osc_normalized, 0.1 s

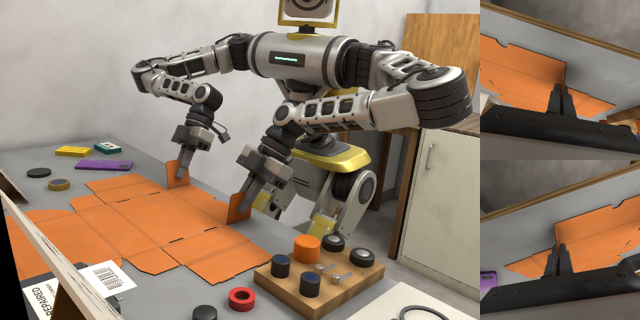R 365 -103 38, 50 10 -86, 4 99 15, 2. L 378 137 39, 49 -14 -86, 4 99 -14, 2. Base. Camera 936 695 391, -67 -68 -30, -73 69 5

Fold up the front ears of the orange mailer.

[0.020, -0.010, 0.013, 0.064, 0.123, -0.007, 0.99, 0.023, 0.011, 0.013, -0.051, 0.133, 0.013, 0.99, 0.000, 0.000, 0.000]
